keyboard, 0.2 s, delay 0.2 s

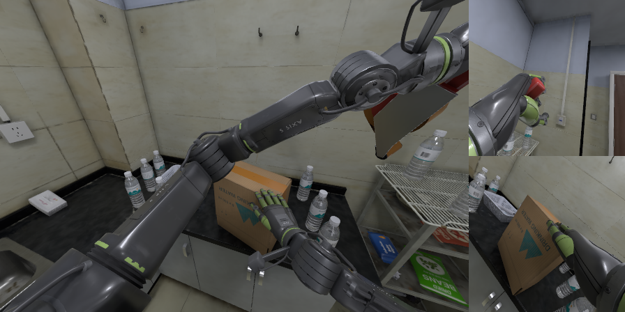R 99 426 333, -8 88 46, -15 -47 87, 29, tips 55 104 74, 27 144 97, 4 153 102, -18 145 97, -40 123 85. L 383 -42 174, 80 18 -58, -49 75 -44, 8, tips -3 -24 121, 22 -57 73, 12 -38 64, -8 -35 63, -20 -33 62. Base. Head 29 28. Camera 1464, 0 47 88, 100 0 0

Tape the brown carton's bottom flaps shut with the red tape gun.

R> x15 ring 0 1 -1 L> a9 r14 s8 i1 e3 l4 x1
